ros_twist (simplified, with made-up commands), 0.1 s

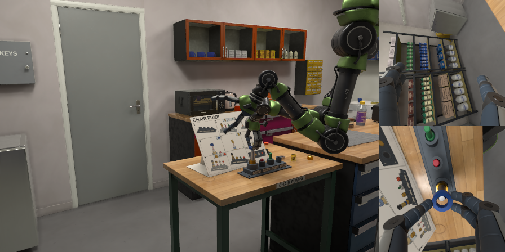R 513 85 157, 0 0 -100, -84 54 0, 31, tips 0 -25 145, 12 24 146, -12 23 146. L 527 412 367, 87 36 -34, -31 -14 -94, 126, tips 0 75 145, 12 -74 147, -12 -74 147. Base. Camera -13 1423 537, 56 -81 -19, -82 -57 -2

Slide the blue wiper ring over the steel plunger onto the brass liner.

right_twist: {linear: {x: -0.001, y: -0.002, z: -0.022}, angular: {x: 0.00, y: 0.00, z: 0.00}}
right_gripper: {position: 0.016}
right_thumb: {thumb_x: 0.000, thumb_y: 0.000, thumb_z: 0.000}
right_index: {index_x: 0.000, index_y: 0.000, index_z: 0.000}
right_middle: {middle_x: 0.000, middle_y: 0.000, middle_z: 0.000}
left_twist: {linear: {x: 0.000, y: 0.000, z: 0.000}, angular: {x: 0.00, y: 0.00, z: 0.00}}
left_gripper: {position: 0.126}
left_thumb: {thumb_x: 0.000, thumb_y: 0.000, thumb_z: 0.000}
left_index: {index_x: 0.000, index_y: 0.000, index_z: 0.000}
left_middle: {middle_x: 0.000, middle_y: 0.000, middle_z: 0.000}
cmd_vel: {linear: {x: 0.000, y: 0.000}, angular: {z: 0.00}}
